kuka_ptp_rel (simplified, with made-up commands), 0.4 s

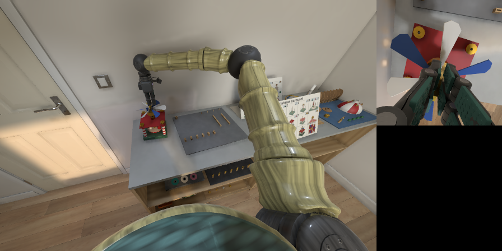R joints 111 24 70 81 110 82 -28, 856 -53 1059, 1 -1 -100, -99 17 -1, 8. Torso joints 634. Base. Head -21 42. Camera 128 -30 1488, 69 -26 -68, -35 -94 0

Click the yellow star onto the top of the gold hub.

PTP_REL {A1 -0.66, A2 -0.05, A3 -0.33, A4 0.07, A5 -0.40, A6 -0.70, A7 0.07}
GRIP(0.0)
